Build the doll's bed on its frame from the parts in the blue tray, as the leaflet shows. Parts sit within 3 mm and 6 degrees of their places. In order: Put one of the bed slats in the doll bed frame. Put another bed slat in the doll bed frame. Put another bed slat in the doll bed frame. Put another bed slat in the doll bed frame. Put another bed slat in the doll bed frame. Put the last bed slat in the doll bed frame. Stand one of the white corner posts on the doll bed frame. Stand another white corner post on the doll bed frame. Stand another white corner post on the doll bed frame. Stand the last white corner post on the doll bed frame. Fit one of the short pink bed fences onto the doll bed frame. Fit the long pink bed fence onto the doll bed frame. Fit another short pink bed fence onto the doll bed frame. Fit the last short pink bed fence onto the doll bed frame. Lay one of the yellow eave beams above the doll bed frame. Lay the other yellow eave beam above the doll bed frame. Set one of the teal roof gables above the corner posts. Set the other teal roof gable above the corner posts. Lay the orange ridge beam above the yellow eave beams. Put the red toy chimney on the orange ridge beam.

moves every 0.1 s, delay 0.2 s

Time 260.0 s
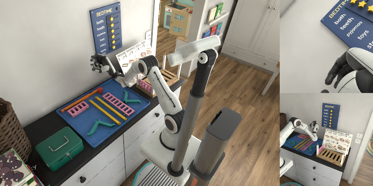C541 R413689547409480463483437576004t525549655i525586657m509561605r486557594l469555584e515652490

R499531479523488484500
R503529484523488485500
R506529489524489485500
R510529493525489485500
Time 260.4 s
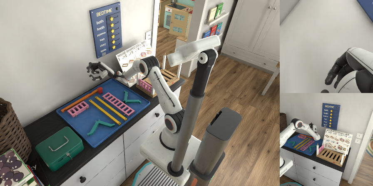C541 R410705534418516444453425547004t525549655i525586657m509561605r486557594l469555584e517654493

R514527497525489486500
R518526499525489487500
R521525501525489487500
R525524503524489487500
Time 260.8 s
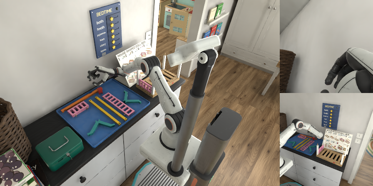C541 R414720531435551444433427510004t525549655i525586657m509561605r486557594l469555584e519655495

R529522503523488487500
R533521503523487486500
R537522503523486485500
R539521502521485485500
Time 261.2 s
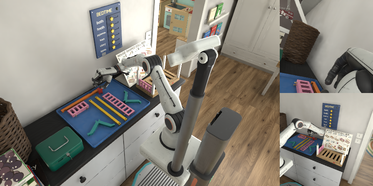C541 R426733532456579457422443474004t525549655i525586657m509561605r486557594l469555584e521652494

R538520500520484485500
R537520500520484484500
R530520501517486486500
R522522502514489490500
